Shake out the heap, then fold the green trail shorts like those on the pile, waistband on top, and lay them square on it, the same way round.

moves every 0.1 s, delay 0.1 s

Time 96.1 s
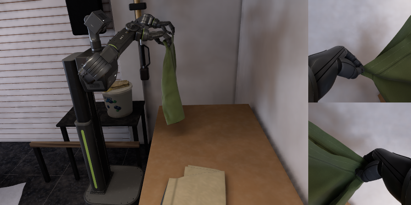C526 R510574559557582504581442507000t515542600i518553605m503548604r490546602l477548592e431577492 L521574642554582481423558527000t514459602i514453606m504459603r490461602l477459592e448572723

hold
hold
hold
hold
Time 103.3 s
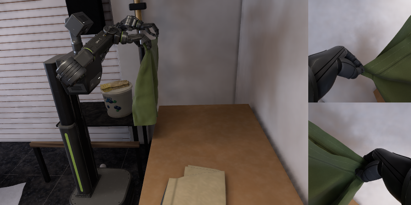C526 R484574552557582504581442507000t515542600i518553605m503548604r490546602l477548592e405577485 L495574635554582481423558527000t514459602i514453606m504459603r490461602l477459592e422572716

hold
hold
hold
hold
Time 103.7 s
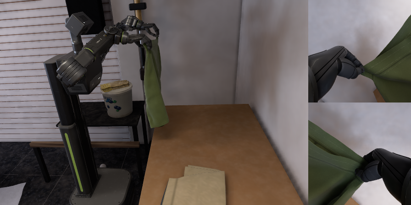C526 R484575552557582504582442507000t515542600i518553605m503548604r490546602l477548592e405577485 L495574635554582481423557527000t514459602i514453606m504459603r490461602l477459592e422572716

hold
hold
hold
hold
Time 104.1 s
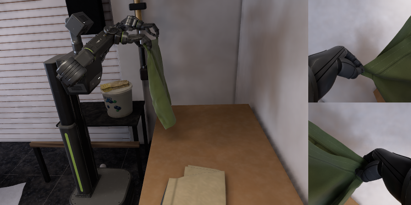C526 R484575552557582504582442507000t515542600i518553605m503548604r490546602l477548592e405577485 L495574635554582481423557527000t514459602i514453606m504459603r490461602l477459592e422572716

hold
hold
hold
hold
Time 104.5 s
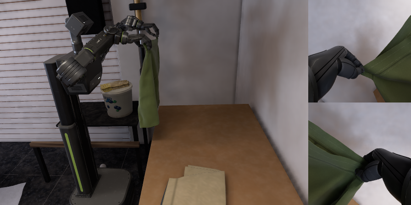C526 R484575552557582504581442507000t515542600i518553605m503548604r490546602l477548592e405577485 L495574635554582481423557527000t514459602i514453606m504459603r490461602l477459592e422572716

hold
hold
hold
hold
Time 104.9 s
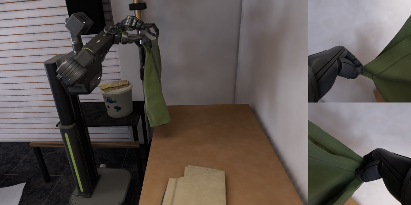C526 R484575552557582504582442507000t515542600i518553605m503548604r490546602l477548592e405577485 L495574635554582481423557527000t514459602i514453606m504459603r490461602l477459592e422572716

hold
hold
hold
hold
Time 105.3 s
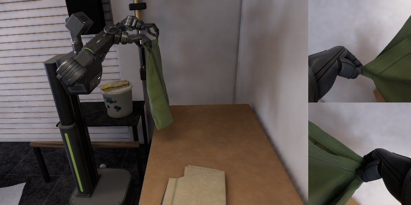C526 R484575552557582504582442507000t515542600i518553605m503548604r490546602l477548592e405577485 L495574635554582481423557527000t514459602i514453606m504459603r490461602l477459592e422572716

hold
hold
hold
hold
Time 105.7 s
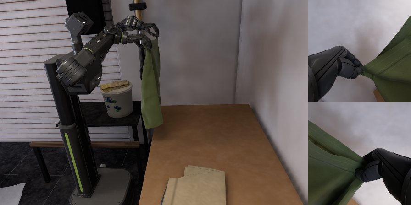C526 R484575552557582504582442507000t515542600i518553605m503548604r490546602l477548592e405577485 L495574635554582481423557527000t514459602i514453606m504459603r490461602l477459592e422572716

hold
hold
hold
hold
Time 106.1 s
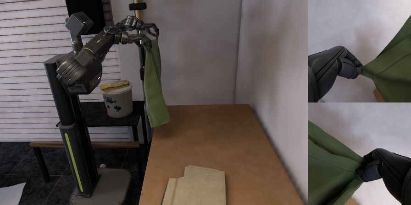C526 R484575552557582504582442507000t515542600i518553605m503548604r490546602l477548592e405577485 L495574635554582481423557527000t514459602i514453606m504459603r490461602l477459592e422572716

hold
hold
hold
hold
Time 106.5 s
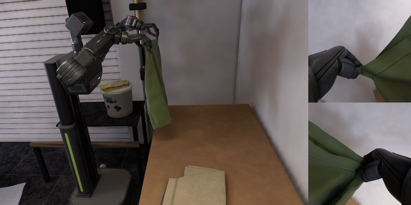C526 R484575552557582504582442507000t515542600i518553605m503548604r490546602l477548592e405577485 L495574635554582481423557527000t514459602i514453606m504459603r490461602l477459592e422572716

hold
hold
hold
hold
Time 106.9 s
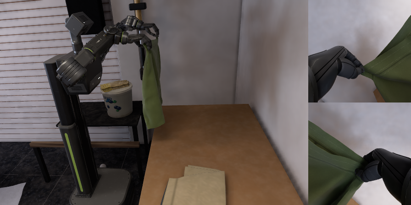C526 R484575552557582504581442507000t515542600i518553605m503548604r490546602l477548592e405577485 L495574635554582481423557527000t514459602i514453606m504459603r490461602l477459592e422572716

hold
hold
hold
hold
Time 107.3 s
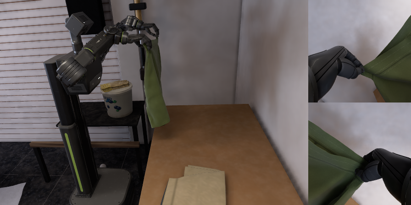C526 R484575552557582504582442507000t515542600i518553605m503548604r490546602l477548592e405577485 L495574635554582481423557527000t514459602i514453606m504459603r490461602l477459592e422572716

hold
hold
hold
hold
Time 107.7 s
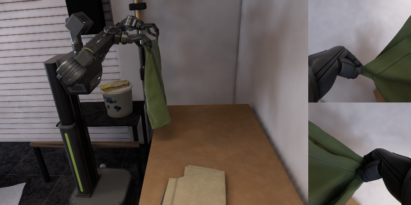C526 R484575552557582504582442507000t515542600i518553605m503548604r490546602l477548592e405577485 L495574635554582481423557527000t514459602i514453606m504459603r490461602l477459592e422572716

hold
hold
hold
hold
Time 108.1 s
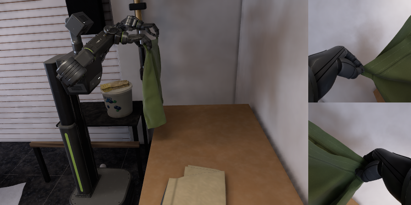C526 R484575552557582504581442507000t515542600i518553605m503548604r490546602l477548592e405577485 L495574635554582481423557527000t514459602i514453606m504459603r490461602l477459592e422572716

hold
hold
R494502503500499502500 L494501503501501502500
R489505506500499504500 L489504506502501504500
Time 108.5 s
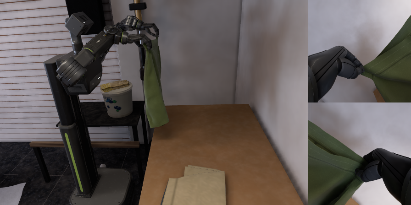C526 R484575552557582504582442507000t515542600i518553605m503548604r490546602l477548592e405577485 L495574635554582481423557527000t514459602i514453606m504459603r490461602l477459592e422572716

R484508509499498506500 L485506509503502506500
R482509511499498507500 L482507511503502507500
R481511513499497509500e498492503 L481507512504503507500
R480512513499497509500e495488504 L480508513504503508500
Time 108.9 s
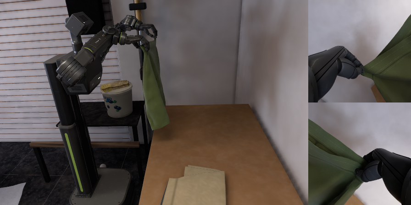C526 R480577554552585504585447509000t515542601i518553605m503548604r490546602l477548592e405576486 L491577637549585482420552530000t514459602i514453606m504459603r490461602l477459592e420574718

R479513514499497510500e492485503 L479509513505503509500
R478512514500497510500e492484505 L479509513505503509500
R478512514500497510500e491483505 L478509513505503509500t502483491
R479512513499498510500e493484506 L479509513504503509500
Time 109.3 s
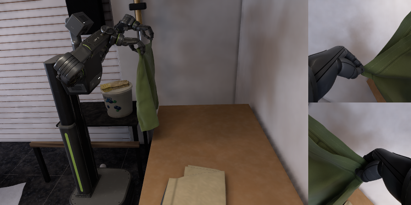C526 R473582559543590505590457513000t515542601i518553605m503548604r490546602l477548592e402572487 L484580642540590484417543535000t514459602i514452606m504459603r490461602l477459592e416577721

R480512512499498509500e496487505 L480509512504503509500
R481512512499498509500e497488505 L482508512504502508500
R483510511500498508500e496488505 L483507510504502507500
R485509509500498507500e496490505 L485506508503502506500
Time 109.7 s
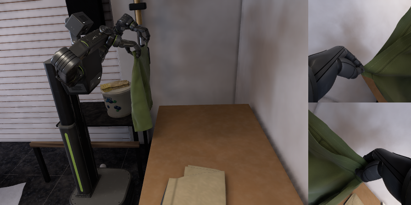C526 R466587563532595505593467515000t515542601i518553605m503548604r490546602l477548592e400567488 L477584646530595487414532539000t514459602i514452606m504459603r490461602l477459592e414580723

R489505506500498505500 L489504505
L494501503501501503500
hold
hold
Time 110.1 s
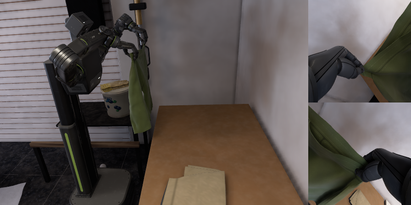C526 R462589565526596505595474518000t515542601i518553605m503548604r490546602l477548592e399564489 L473586648524596489413527542000t514459602i514452606m504459603r490461602l477459592e412582724

hold
hold
hold
R498499499 L498499499
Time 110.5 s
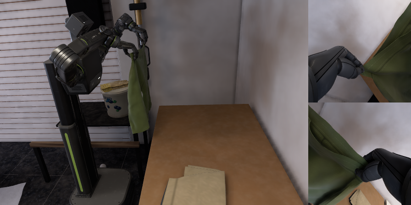C526 R462589565526597505595474518000t515542601i518553605m503548604r490546602l477548592e399564489 L473585648523597489413526542000t514459602i514452606m504459603r490461602l477459592e412581724

R498499498
L499499498
hold
hold
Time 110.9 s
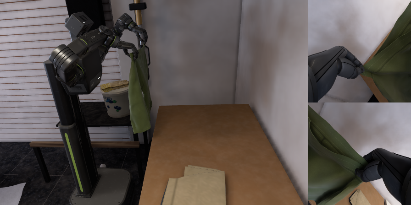C526 R462589565526597505595474518000t515542601i518553605m503548604r490546602l477548592e399565489 L473585648523597489413526542000t514459602i514452606m504459603r490461602l477459592e412581724

hold
hold
hold
hold
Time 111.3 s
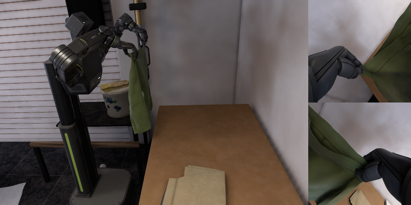C526 R462589565526597505595474518000t515542601i518553605m503548604r490546602l477548592e399565489 L473585648523597489413526542000t514459602i514452606m504459603r490461602l477459592e412581724

hold
L498500500
R498502500e500503500 L498502500e500502500
R498508500e500508500 L498508500e500507500
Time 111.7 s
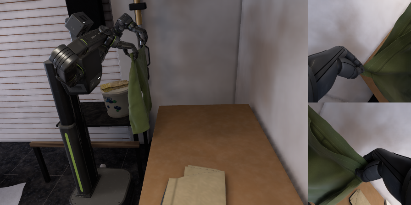C526 R462589565526597505595474518000t515542601i518553605m503548604r490546602l477548592e399565489 L473585648523597489413526542000t514459602i514452606m504459603r490461602l477459592e412581724

R498515500e500516500 L498514500e500514500
R499521499e501522500 L499521500e500521500
R499527499e501526499 L499527500e500526500
R499530499e501527499 L499530500e500528501
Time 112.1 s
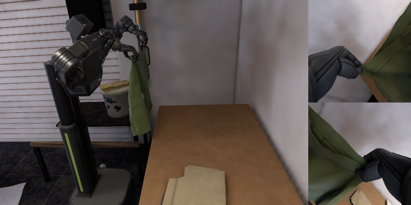C526 R462594565526597505595474518000t515542601i518553605m503548604r490546602l477548592e399569489 L473590648523597489413526542000t514459602i514452606m504459603r490461602l477459592e412585724

R499527500e501526500 L498527500e500526500
R498526500e501526500 L498526500e500526500
R498524500e501525500 L498524500e501525499
R498523499e500525500 L498523500e501524499
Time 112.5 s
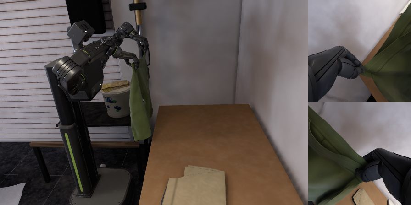C526 R462604565526597505595474518000t515542601i518553605m503548604r490546602l477548592e399578489 L473600648523597489413526542000t514459602i514452606m504459603r490461602l477459592e412595724

R499523499e500525500 L499523500e501524499
R499525500e500526500 L499525500e500525500
R498526500e501526500 L499526500e500526500
R498524500e501525500 L498524500e500525500
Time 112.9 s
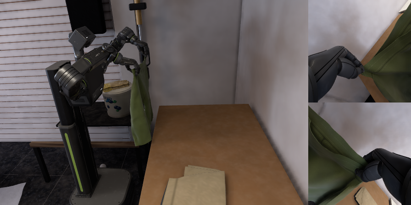C526 R462613565526597505595474518000t515542601i518553605m503548604r490546602l477548592e399587489 L473609648523597489413526542000t514459602i514452606m504459603r490461602l477459592e412603724

R498522500e500524500 L498522500e501523499
R498523499e500524500 L498523500e501524499
R499524499e500524500 L499523500e501524499
R499523499e500524500 L499523500e500523499
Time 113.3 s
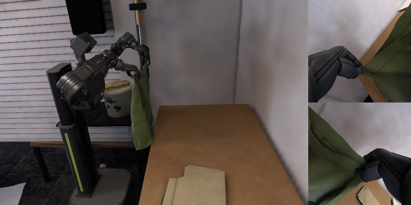C526 R462621565526597505595474518000t515542601i518553605m503548604r490546602l477548592e399595489 L473617648523597489413526542000t514459602i514452606m504459603r490461602l477459592e412612724

R499523500e501524501 L499523500e500523499
R498522500e501524501 L498523500e500523499
R498521500e500524501 L498521500e501523499
R498517500e499523501 L498517500e501521498
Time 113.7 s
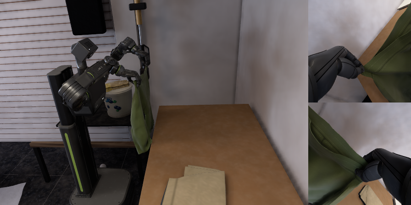C526 R462629565526597505595474518000t515542601i518553605m503548604r490546602l477548592e399603489 L473626648523597489413526542000t514459602i514452606m504459603r490461602l477459592e412620724

R499511500e500516501 L499511499e501515498
hold
hold
R498500499 L498500500
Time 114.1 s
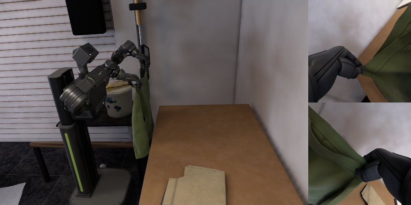C526 R462634565526597505595474518000t515542601i518553605m503548604r490546602l477548592e399610489 L473630648523597489413526542000t514459602i514452606m504459603r490461602l477459592e412626724

hold
hold
hold
hold
